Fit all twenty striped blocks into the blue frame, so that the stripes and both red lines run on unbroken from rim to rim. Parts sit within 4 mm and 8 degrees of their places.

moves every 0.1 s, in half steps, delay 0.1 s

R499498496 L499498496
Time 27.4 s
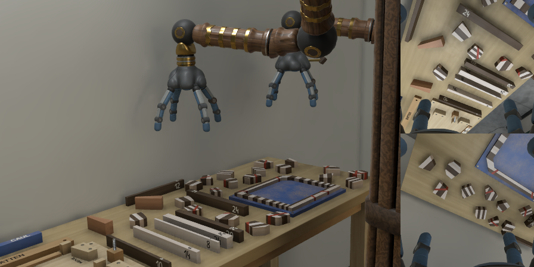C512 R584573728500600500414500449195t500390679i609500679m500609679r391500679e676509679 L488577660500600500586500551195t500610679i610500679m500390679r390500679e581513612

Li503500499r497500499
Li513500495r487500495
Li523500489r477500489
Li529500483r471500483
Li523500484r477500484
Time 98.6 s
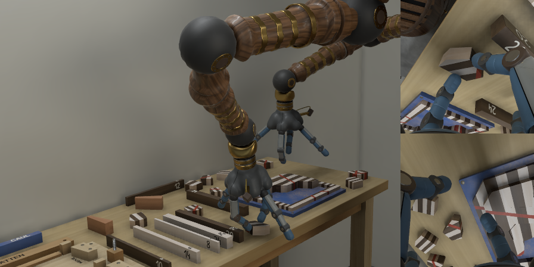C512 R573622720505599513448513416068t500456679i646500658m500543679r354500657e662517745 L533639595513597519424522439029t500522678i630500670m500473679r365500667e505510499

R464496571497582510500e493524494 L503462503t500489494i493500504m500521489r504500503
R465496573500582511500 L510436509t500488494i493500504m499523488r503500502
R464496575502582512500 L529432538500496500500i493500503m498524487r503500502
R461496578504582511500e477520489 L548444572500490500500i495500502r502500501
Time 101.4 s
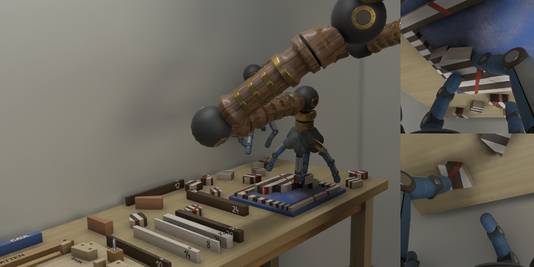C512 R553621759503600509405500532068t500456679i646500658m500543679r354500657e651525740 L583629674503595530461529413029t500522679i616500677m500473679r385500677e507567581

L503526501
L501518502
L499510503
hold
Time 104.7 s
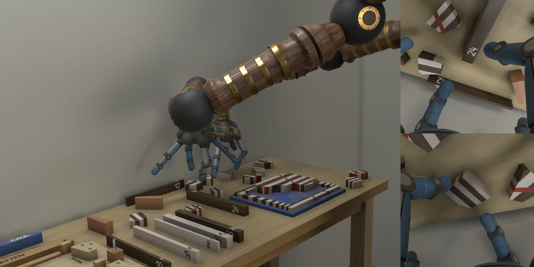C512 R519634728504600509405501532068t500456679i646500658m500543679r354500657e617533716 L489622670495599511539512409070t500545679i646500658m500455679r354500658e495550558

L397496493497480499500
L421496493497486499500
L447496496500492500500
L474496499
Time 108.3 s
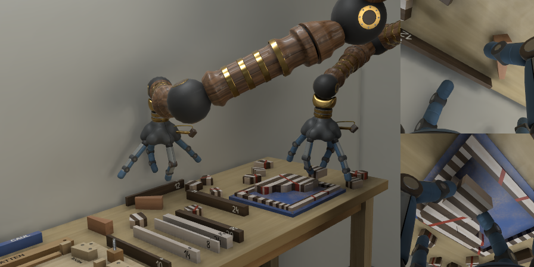C512 R598627676492599508428500430049t500466678i620500676m500534678r384500677e668523745 L463621668496600508554509416070t500545679i646500658m500455679r354500658e493546562

R511514494499498498500
hold
hold
hold
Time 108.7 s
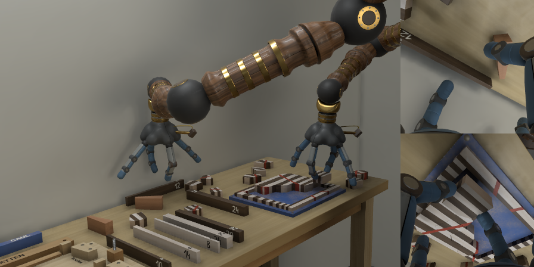C512 R599629675493599507429500430049t500466678i620500676m500534678r384500677e668524745 L463621669496600508554509416070t500545679i646500658m500455679r354500658e493546562

R504502500
R505504502503502501500
R503512501
R502520499
R500516500
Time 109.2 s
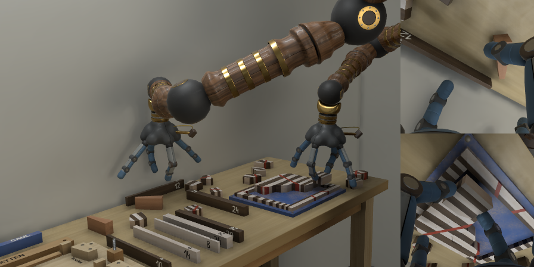C512 R599631676493599508428501430049t500466678i620500676m500534678r384500677e668527744 L463621668496600508554509416070t500545679i646500658m500455679r354500658e493546562

R499510503
R500512500
R504516499
R504516500
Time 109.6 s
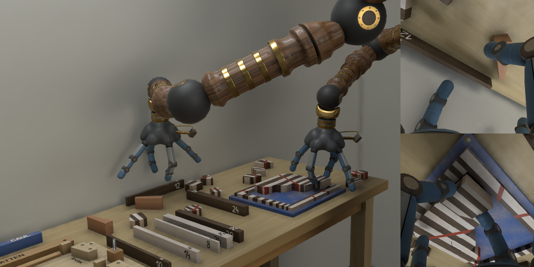C512 R599634676493599508428501430049t500466678i620500676m501534678r384500677e668529744 L463621668496600508554509416070t500545679i646500658m500455679r354500658e493546562

R503514503
hold
R503502501
hold
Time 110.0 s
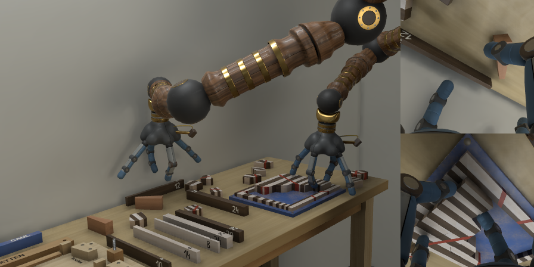C512 R599637676493599508428501430049t500466678i620500676m500535678r384500677e668530744 L463621668496600508554509416070t500545679i646500658m500455679r354500658e493546562

hold
Rt500511496m499485494 L523500521
R502498499500502500500t500504498m500495498 L545500547e501502544
Rt500499500m500501500 L565502566e502502563
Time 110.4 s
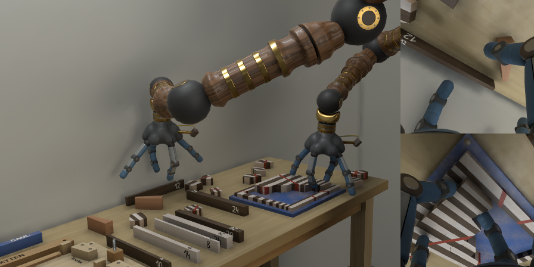C512 R599637676493599508428501431050t500465679i620500676m500535678r384500677e668530744 L468622673496600508554509416070t500545679i646500658m500455679r354500658e493547566

Rt500499500m500501500 L575502577e505504573
R502498499501498502500t500498500m500501500 L579504582e510506579
Rt500498500m500502500 L579502582e515506582
R504496499t500494500i505500497m500505500r494500497 L579504582501500502500e519506585
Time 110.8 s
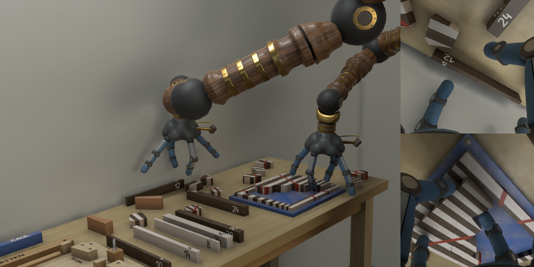C512 R599637677492599509428500430054t500463679i620500676m501537679r384500677e668530744 L482623689496600507554508416070t500545679i646500658m500455679r354500658e494547577

R504490499t500493500i514500491m500507500r482500491 L576512579e522508583
R502474499i519500487r480500489 L565530568e527516573
R505458502i518500487m499503500r481500488 L550546550e529522555
R521448516501504497500i513500490r488500491 L529550526e523522534
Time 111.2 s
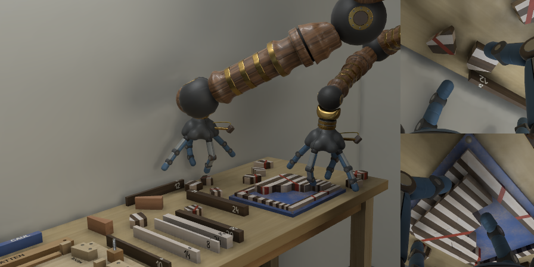C512 R599631677492599509428500430068t500456679i637500665m501544679r365500667e669526745 L498629706495600507554508416070t500545679i646500658m500455679r354500658e501551597

R542446533500508494500i508500494r490500492 L509542507
R562462554498512490500r493500494 L501524497
R579484569498516488500i502500498e587454517
R587498574497520486500e594460512
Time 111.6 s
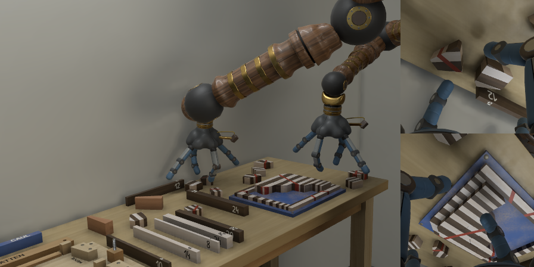C512 R612623688499600508422505437068t500456679i645500658m500544679r355500659e684516749 L499636707495600507554509416070t500545679i646500658m500455679r354500658e503553598

R586500577496524484500e595462508
R584500578496524482500i504500496e586462502
R585502575494522485500i505500496e583466495 L501498497
R579514569495518487500
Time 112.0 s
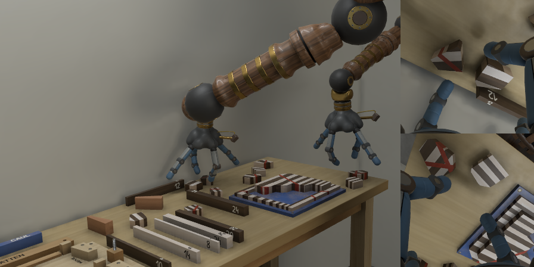C512 R629624703510599504414511449068t500456679i642500661m500544679r354500658e700510749 L499635707495600508554509416070t500545679i646500658m500455679r354500658e503553598

R567526560498514490500
R540536534500508494500i501500499
R514540510
R502526499
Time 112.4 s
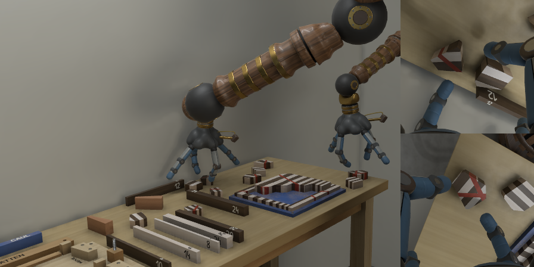C512 R641632714516599501411515457068t500456679i646500657m500544679r354500658e713510747 L499635707495600508554509416070t500545679i646500658m500455679r354500658e503553598

hold
hold
R499498498500500500500
hold
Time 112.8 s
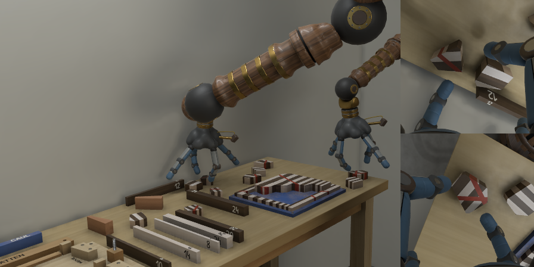C512 R641633714516599501411515457068t500456679i646500657m500544679r354500658e713511747 L499635707495600508554509416070t500545679i646500658m500455679r354500658e503553598

hold
R501498497
hold
hold
L499498496
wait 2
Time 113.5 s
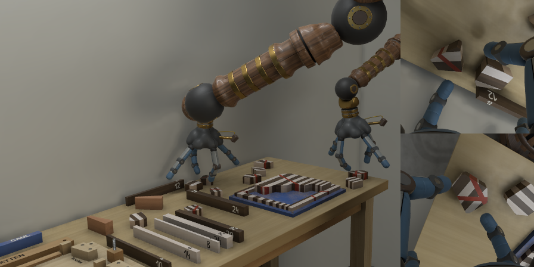C512 R641632714516599501411515457068t500456679i646500657m500544679r354500658e713511747 L499635707495600507554509416070t500545679i646500658m500455679r354500658e502553598

hold
L501514497497500499500
L501530497497500497500
L501530497
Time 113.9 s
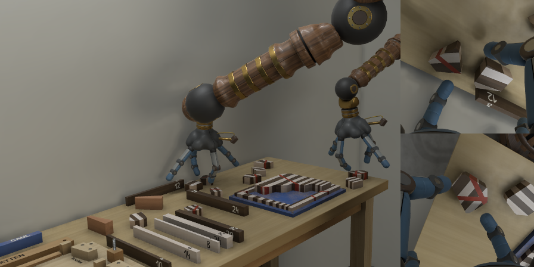C512 R641632714516599501411515457068t500456679i646500657m500544679r354500658e713511747 L499639707496600506554507416070t500545679i646500658m500455679r354500658e504554599

L501518497
L505506496
L511500494
L520498490
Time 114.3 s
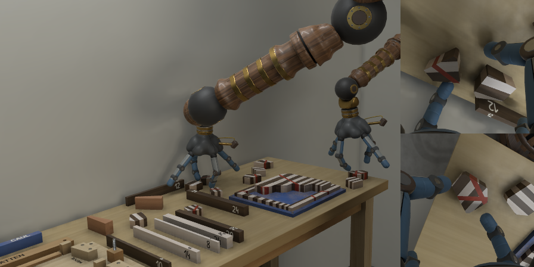C512 R641632714516599501411515457068t500456679i646500657m500544679r354500658e713511747 L500642707496600506554507416070t500545679i646500658m500455679r354500658e504556599

L528498490
L531498491e501502502
L528500490
L521498492
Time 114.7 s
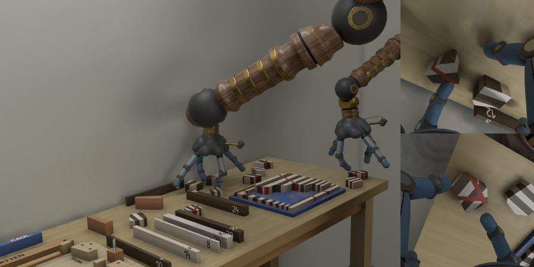C512 R641633714516599501411515457068t500456679i646500657m500544679r354500658e713511747 L506642705496600506554507416070t500545679i646500658m500455679r354500658e504557597

L512494493
L503482497
L498470501500502500500
L501464515505514507500
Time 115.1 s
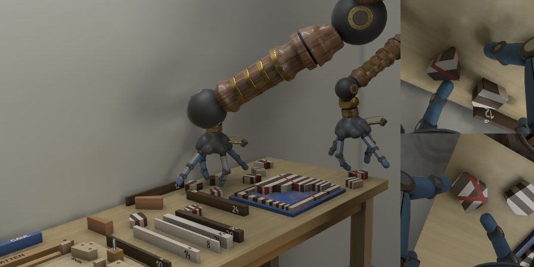C512 R641632714516599501411515457068t500456679i646500657m500544679r354500658e713511747 L507638705496600506553507416070t500545679i646500658m500455679r354500658e504556596

L509466529509528514500
L511478534510532515500e494478517
L512490532511530513500
L506496517507520508500
